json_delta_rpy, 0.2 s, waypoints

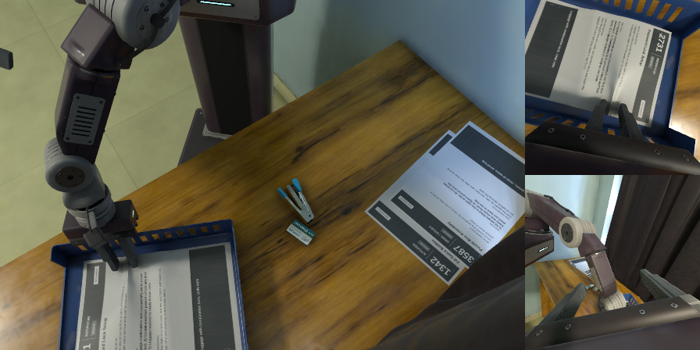R 424 -152 408, 9 97 -23, 88 4 47, 110. L 539 -39 24, 29 11 -95, 36 -93 0, 27. Camera 692 286 792, -45 -11 -89, -19 98 -3

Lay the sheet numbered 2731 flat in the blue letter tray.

{"right": {"position": {"x": 0.0, "y": 0.0, "z": 0.2}}, "left": {"position": {"x": 0.7, "y": 0.0, "z": 35.9}, "rotation": {"roll": 0.1, "pitch": 0.1, "yaw": 0.0}}}
